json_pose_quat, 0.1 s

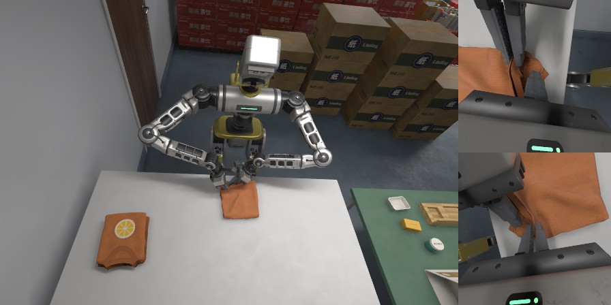R 338 -81 845, 10 41 -91, 99 -1 10, 7. L 302 -53 818, 19 -60 -77, -97 0 -25, 0. Base. Camera 938 -182 1892, -62 9 -78, 2 99 10
{"right": {"position": [0.338, -0.081, 0.845], "rotation": [0.110, -0.686, -0.696, -0.183], "gripper": 0.007}, "left": {"position": [0.302, -0.053, 0.818], "rotation": [0.140, 0.636, -0.695, 0.306], "gripper": 0.000}, "base": [0.000, 0.000, 0.000]}

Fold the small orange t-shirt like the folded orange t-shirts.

{"right": {"gripper": 0.008}, "left": {"position": [0.302, -0.053, 0.815], "rotation": [0.140, 0.636, -0.695, 0.305]}}
